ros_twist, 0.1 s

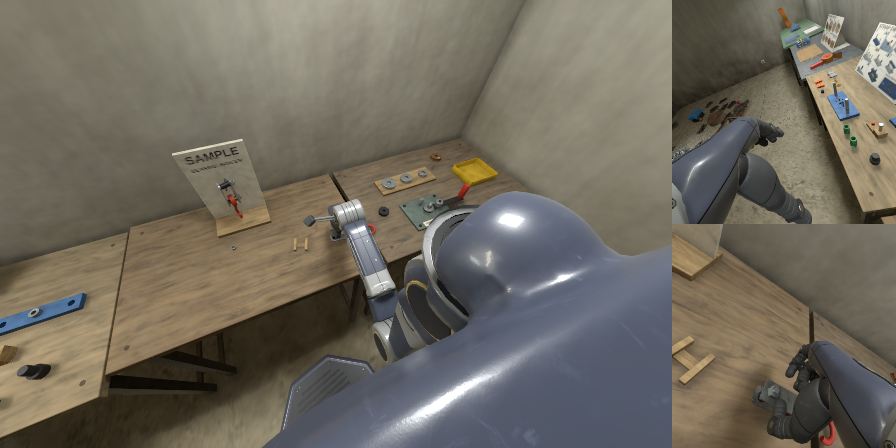R 472 -321 880, 0 0 -100, 90 -44 0, 19, tips 17 23 106, 17 71 108, 6 44 74, -10 40 66, -22 39 60. L 341 480 1231, 25 8 -97, -3 -100 -9, 96, tips 15 12 123, 21 -106 124, 4 -106 125, -13 -107 122, -28 -104 102. Base. Head -36 53. Camera 92 -43 1524, 49 -36 -80, -59 -81 0

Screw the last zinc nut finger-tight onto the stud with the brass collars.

right_twist: {linear: {x: 0.024, y: 0.039, z: -0.004}, angular: {x: 0.00, y: 0.00, z: 0.17}}
right_gripper: {position: 0.019}
right_thumb: {thumb_x: 0.000, thumb_y: 0.000, thumb_z: 0.000}
right_index: {index_x: 0.000, index_y: -0.010, index_z: 0.000}
right_middle: {middle_x: 0.000, middle_y: 0.000, middle_z: 0.000}
right_ring: {ring_x: 0.000, ring_y: 0.000, ring_z: 0.000}
right_little: {little_x: 0.000, little_y: 0.000, little_z: 0.000}
left_twist: {linear: {x: 0.000, y: 0.000, z: 0.000}, angular: {x: 0.00, y: 0.00, z: 0.00}}
left_gripper: {position: 0.096}
left_thumb: {thumb_x: 0.000, thumb_y: 0.000, thumb_z: 0.000}
left_index: {index_x: 0.000, index_y: 0.000, index_z: 0.000}
left_middle: {middle_x: 0.000, middle_y: 0.000, middle_z: 0.000}
left_ring: {ring_x: 0.000, ring_y: 0.000, ring_z: 0.000}
left_little: {little_x: 0.000, little_y: 0.000, little_z: 0.000}
cmd_vel: {linear: {x: 0.000, y: 0.000}, angular: {z: 0.00}}
head: {pan: 0.00, tilt: 0.00}
